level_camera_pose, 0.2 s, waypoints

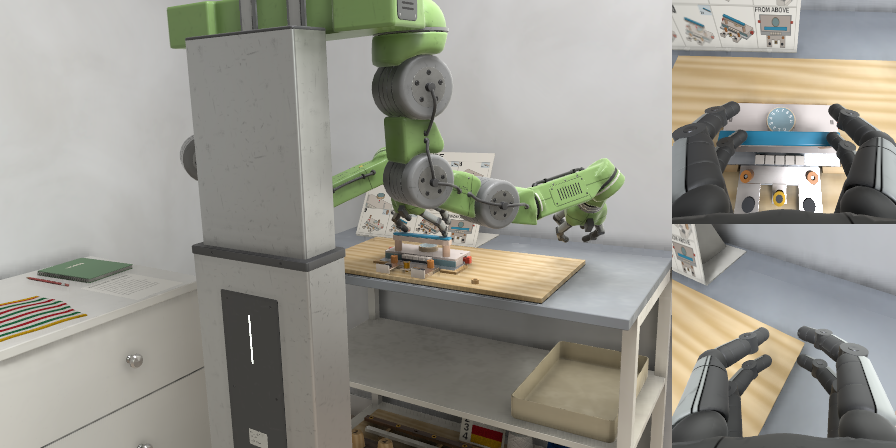R 585 384 1591, 7 64 77, 100 0 -10, 31, tips 18 -24 147, 18 23 147, -18 23 146, -18 -23 147. L 217 365 1663, 41 70 58, 81 0 -58, 99, tips 19 57 147, 18 -57 147, -18 -53 146, -18 62 146. Base. Camera 485, -1 21 98, 100 5 0
R646596648507564577600500490031t500500500i500500500m500500500r500500500 L554591666541570558581500442099t500500500i500500500m500500500r500500500 B500500500

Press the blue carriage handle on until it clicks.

L553596666540572557581500442100t500501500m500479498r500503500
